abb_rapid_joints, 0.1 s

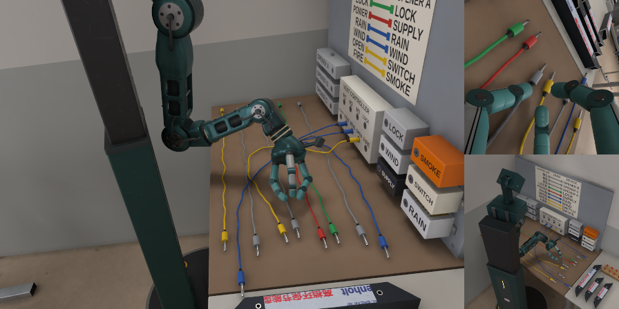R joints 29 -17 130 -21 -73 124, 242 -270 62, -29 -76 -58, -91 4 40, 27, tips 0 -22 152, 19 11 152, -19 11 153. Torso joints 677. Base. Camera -55 -872 605, 21 83 -52, 94 -31 -11
MoveAbsJ [29.2,-17.1,130.3,-21.3,-73.3,123.5], vmax, fine, tool0;
g_MoveTo 27.4;
Set_thumb [0.0,-22.0,152.0];
Set_index [19.1,11.0,152.1];
Set_middle [-19.1,11.0,152.8];
Set_torso [676.9];
Set_base [0.0,0.0,0.0];

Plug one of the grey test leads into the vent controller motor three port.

MoveAbsJ [34.9,-16.6,127.3,-17.5,-69.6,119.1], vmax, fine, tool0;
g_MoveTo 19.8;
Set_thumb [0.0,-19.0,151.0];
Set_index [15.0,9.0,150.1];
Set_middle [-13.1,8.0,149.8];
Set_base [0.2,0.0,0.0];
